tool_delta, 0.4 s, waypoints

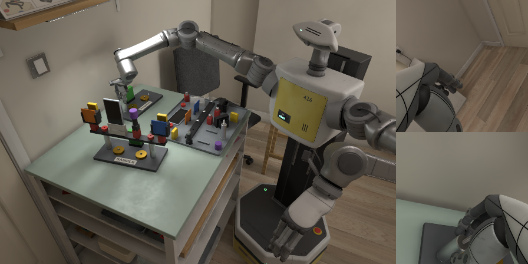R -394 774 1290, 0 100 0, -55 0 84, 27, tips 15 28 133, 26 72 135, 6 72 135, -10 43 65. L 233 638 408, 0 100 0, 79 0 62, 104, tips 9 10 133, 25 -112 135, 6 -113 135, -11 -113 131. Base. Camera 872, 0 61 79, 100 0 0

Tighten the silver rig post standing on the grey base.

R500499501501501404497t501502501i500498501m501498501r500500507 L501499500500500500500 B500500500
